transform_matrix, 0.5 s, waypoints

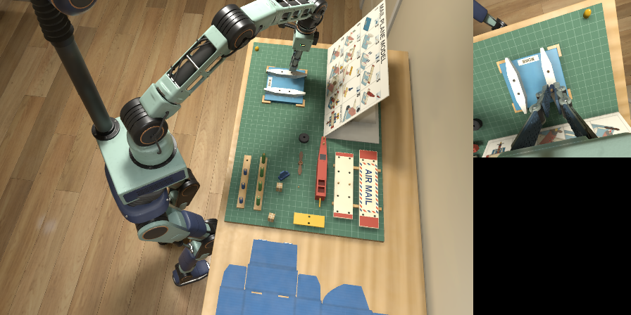R 624 146 948, -9 7 -99, 56 83 0, 11. Base. Camera -35 -756 2176, 21 45 -87, 90 -44 -1
matrix: -0.821 0.563 -0.094 0.624 0.559 0.827 0.068 0.146 0.116 0.003 -0.993 0.948; gripper: 0.011
base: 0.000 0.000 0.000

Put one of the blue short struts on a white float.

matrix: -0.822 0.563 -0.086 0.624 0.559 0.826 0.064 0.146 0.107 0.005 -0.994 0.938; gripper: 0.007
